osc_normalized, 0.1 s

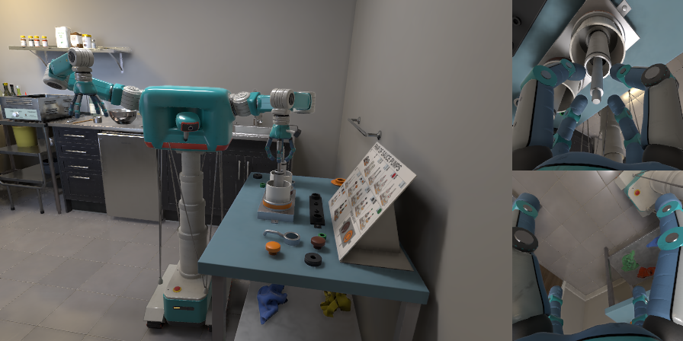R 328 -332 339, 0 0 -100, 0 100 0, 126, tips 0 -73 123, 72 0 123, 0 72 123, -72 0 123. L 459 448 224, 0 2 -100, 99 -14 0, 37, tips 0 25 123, 25 0 123, 0 -25 123, -25 0 123. Base. Camera 1527 390 500, -96 -2 -29, -4 100 4

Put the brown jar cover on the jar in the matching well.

[0.000, 0.000, 0.000, 0.000, 0.000, 0.000, -1.00, 0.000, 0.000, 0.000, 0.000, 0.000, 0.000, 0.000, 0.000, 0.000, 0.000, 0.000, 0.000, -0.013, 0.018, 0.088, 0.000, 0.000, 0.000, -0.11, 0.000, 0.000, 0.000, 0.000, 0.000, 0.000, 0.000, 0.000, 0.000, 0.000, 0.000, 0.000, 0.000, 0.000, 0.000]
